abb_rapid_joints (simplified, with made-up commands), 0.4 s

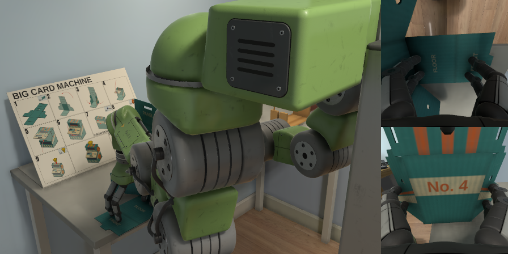R joints 14 17 49 4 126 -125 23, 560 -65 867, 2 100 -7, 100 -2 -1, 126, tips 18 -87 138, 18 89 137, -18 87 139, -18 -86 139. L joints -23 18 69 5 36 -112 -34, 570 -10 816, 1 0 -100, 5 100 0, 93, tips 18 55 147, 18 -55 146, -18 -52 147, -18 53 146. Torso joints 638. Base. Camera -232 519 1426, 67 -64 -37, -70 -72 -3
T_ROB_R: MoveAbsJ [13.9,16.8,48.5,4.2,125.7,-125.4,22.6], v10, fine, tool0;
T_ROB_R: g_MoveTo 126.1;
T_ROB_R: Set_thumb [18.0,-87.5,138.1];
T_ROB_R: Set_index [18.4,88.9,137.1];
T_ROB_R: Set_middle [-18.4,87.2,138.7];
T_ROB_R: Set_ring [-18.4,-85.9,139.2];
T_ROB_L: MoveAbsJ [-22.9,17.9,69.2,5.3,36.3,-111.7,-33.6], v10, fine, tool0;
T_ROB_L: g_MoveTo 93.4;
T_ROB_L: Set_thumb [18.5,54.6,146.6];
T_ROB_L: Set_index [18.4,-54.7,146.4];
T_ROB_L: Set_middle [-18.4,-52.0,146.8];
T_ROB_L: Set_ring [-18.4,53.4,146.5];
Set_torso [637.9];
Set_base [0.0,0.0,0.0];

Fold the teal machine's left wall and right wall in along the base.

T_ROB_R: MoveAbsJ [11.8,22.2,42.5,2.7,130.7,-127.6,22.5], v60, fine, tool0;
T_ROB_R: Set_thumb [18.0,-79.7,142.4];
T_ROB_R: Set_index [18.4,74.9,144.1];
T_ROB_R: Set_middle [-18.4,72.6,145.7];
T_ROB_R: Set_ring [-18.4,-74.8,144.8];
T_ROB_L: MoveAbsJ [-23.3,18.6,67.6,5.0,35.8,-111.2,-33.6], v20, fine, tool0;
T_ROB_L: g_MoveTo 91.7;
T_ROB_L: Set_thumb [18.5,55.1,146.7];
T_ROB_L: Set_index [18.4,-53.6,147.4];
T_ROB_L: Set_middle [-18.4,-62.3,145.8];
T_ROB_L: Set_ring [-18.4,54.5,146.8];
